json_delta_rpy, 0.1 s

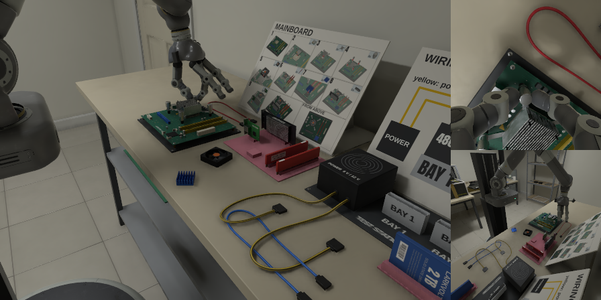R 597 226 60, 10 -14 -99, 59 -79 17, 12, tips 0 -19 175, 30 112 166, 0 16 177, -30 111 167. Camera 143 -760 434, 44 76 -47, 86 -51 -2

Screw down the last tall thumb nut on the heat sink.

{"arm": {"rotation": {"roll": 0.1, "pitch": 0.0, "yaw": -12.1}, "grip": 0.00, "index": {"index_x": 0.0, "index_y": -2.2, "index_z": 1.6}, "ring": {"ring_x": 0.0, "ring_y": -2.5, "ring_z": 1.1}}}
